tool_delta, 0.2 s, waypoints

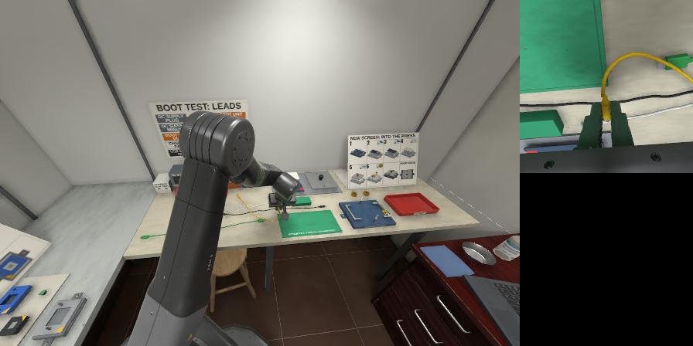R 88 615 556, -4 93 38, -99 0 -10, 9. Base. Camera 666, 0 60 80, 100 0 0

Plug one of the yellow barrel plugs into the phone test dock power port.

R522464490500500500491 B500500500
